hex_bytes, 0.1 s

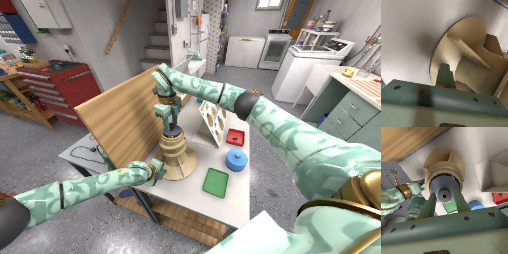R -87 364 437, 0 100 1, 55 -1 84, 42. L -138 604 348, 29 81 51, 40 -59 70, 0. Base. Head -26 41. Camera 1455, 0 65 76, 100 0 0

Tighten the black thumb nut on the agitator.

80480280480280357E9F3800800800800800800FE6800800800800800
